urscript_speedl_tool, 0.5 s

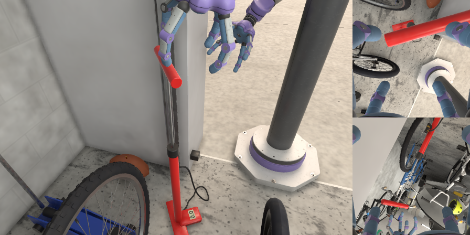R 211 441 994, -60 54 -59, 58 -21 -79, 195, tips 0 -110 179, 109 0 179, 0 109 179, -109 0 179. L 23 217 524, -23 96 15, -69 -27 67, 139, tips 0 83 179, 75 0 179, 0 -75 179, -75 0 179. Camera 1186, -3 63 78, 100 4 0

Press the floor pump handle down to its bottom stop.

speedl(in_tool([0.000, 0.000, 0.000, 0.00, 0.00, 0.00]), a=5) # right
rq_move(0) # right
set_thumb([0.000, 0.000, 0.000]) # right
set_index([0.000, 0.000, 0.000]) # right
set_middle([0.000, 0.000, 0.000]) # right
set_ring([0.000, 0.000, 0.000]) # right
speedl(in_tool([-0.033, 0.158, 0.030, -0.28, 0.11, -0.31]), a=5) # left
rq_move(123) # left
set_thumb([0.000, -0.031, 0.000]) # left
set_index([-0.036, 0.000, 0.000]) # left
set_middle([0.000, 0.036, 0.000]) # left
set_ring([0.036, 0.000, 0.000]) # left
